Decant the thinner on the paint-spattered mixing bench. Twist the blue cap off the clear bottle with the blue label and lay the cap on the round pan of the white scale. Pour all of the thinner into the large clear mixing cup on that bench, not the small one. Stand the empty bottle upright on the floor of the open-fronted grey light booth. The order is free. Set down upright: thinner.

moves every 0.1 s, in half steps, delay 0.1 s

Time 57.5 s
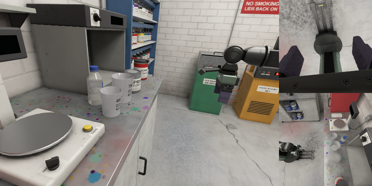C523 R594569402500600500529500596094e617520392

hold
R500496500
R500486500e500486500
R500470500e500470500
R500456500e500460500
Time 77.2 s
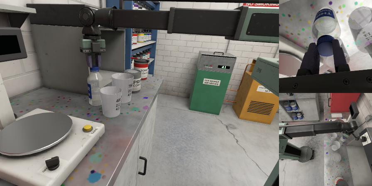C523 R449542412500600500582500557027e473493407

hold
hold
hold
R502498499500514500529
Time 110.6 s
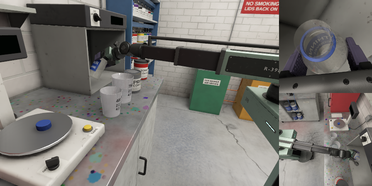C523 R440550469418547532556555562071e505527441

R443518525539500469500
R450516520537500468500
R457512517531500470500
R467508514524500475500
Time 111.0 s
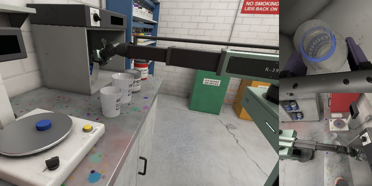C523 R427553475432554548565516574071e483527441

R474506511518502480500
R483504507511502485500
R491502504507500491500
R496500502
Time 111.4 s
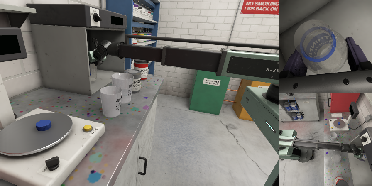C523 R423554477438557554567501574071e477527441

hold
hold
R500502500
R500510500e499512498
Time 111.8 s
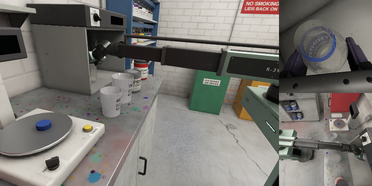C523 R423555477439557555567500575071e476527441

R500522500e499522498
R500528500e499528498
R500520500e499522498
hold
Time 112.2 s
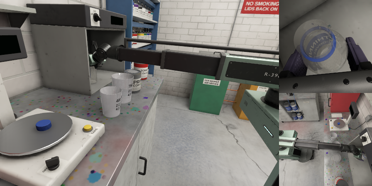C523 R423559477438557555567500575071e476532441

hold
R500500500
hold
hold
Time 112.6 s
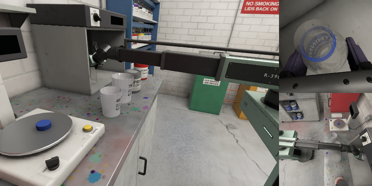C523 R423559477439557555567500575071e476532441

R500500500500500500523
hold
hold
hold
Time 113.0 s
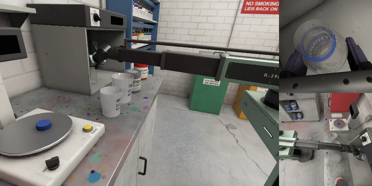C523 R423559477439557555567500575079e476532441

hold
hold
R503500497
R511500489
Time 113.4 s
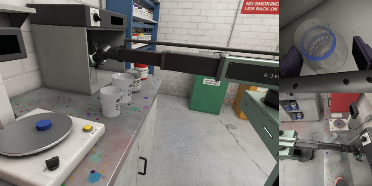C523 R423559477439557555567500575094e476532441

R525500477
R541500464
R550500458
R550500458
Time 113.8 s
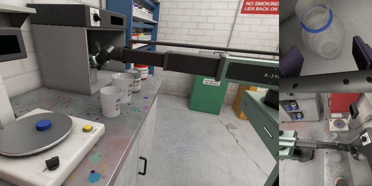C523 R430559471438557555567500575094e481532436

R539502464
R524502475
R512502487
R505500496
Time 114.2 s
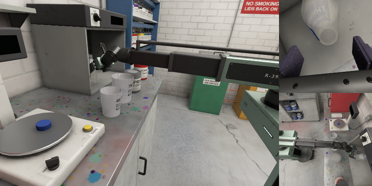C523 R438559464439557555567500575094e491532428

hold
hold
hold
hold
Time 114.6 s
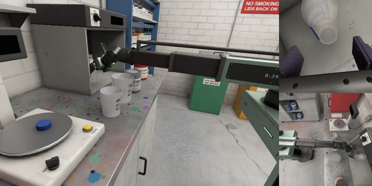C523 R438559464439557555567500575094e491532428

hold
hold
hold
hold
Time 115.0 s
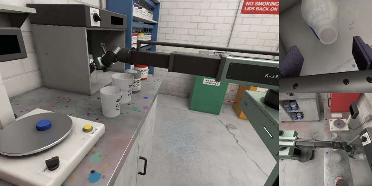C523 R438559464439557555567500575094e491532428

hold
hold
hold
hold
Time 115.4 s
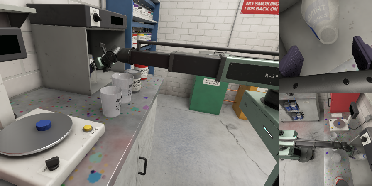C523 R438559464439557555567500575094e491532428

hold
hold
hold
hold
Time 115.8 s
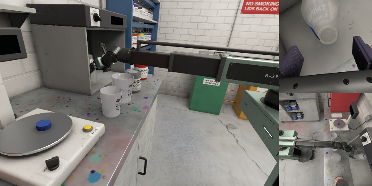C523 R438559464439557555567500575094e491532428

hold
hold
hold
hold
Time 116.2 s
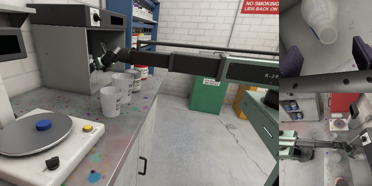C523 R438559464439557555567500575094e491532428

done
